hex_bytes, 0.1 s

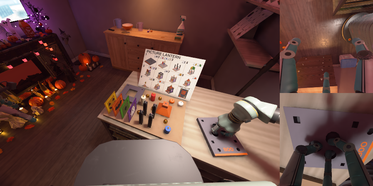R 446 580 233, 2 100 0, -41 1 -91, 19, tips 0 -19 146, 23 -1 146, -5 10 143. L -510 367 191, 0 100 0, 100 0 3, 142, tips 0 82 147, 71 -41 147, -71 -41 147. Base. Head -2 47. Camera 604, 0 74 68, 100 0 0

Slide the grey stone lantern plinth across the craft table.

7F580D7FF7FA7F380EE188007B281A86F8268277C783A820800800800800800800000800800800800800800800800800800800800800800
